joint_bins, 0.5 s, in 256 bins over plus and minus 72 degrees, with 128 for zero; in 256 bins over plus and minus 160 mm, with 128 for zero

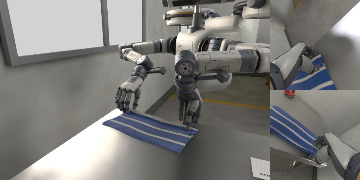R joints 85 16 -98 112 -147 62 -104, 418 122 924, 18 15 -97, 78 59 23, 36, tips 15 21 124, 21 72 125, 4 72 125, -12 71 122, -28 72 109. L joints 102 89 -105 120 109 -95 -112, 269 323 921, 21 16 -96, 76 59 26, 35, tips 15 -22 124, 21 -72 125, 4 -72 125, -12 -70 121, -28 -72 109. Torso joints 550. Camera 615 790 1220, -30 -91 -29, -95 32 -2

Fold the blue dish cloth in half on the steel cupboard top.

137 128 133 127 146 129 120 171 128 113 128 128 142 128 128 142 128 128 143 128 128 140 128 132 126 134 122 138 117 128 175 128 143 128 128 113 128 128 114 128 128 113 128 128 116 128 128
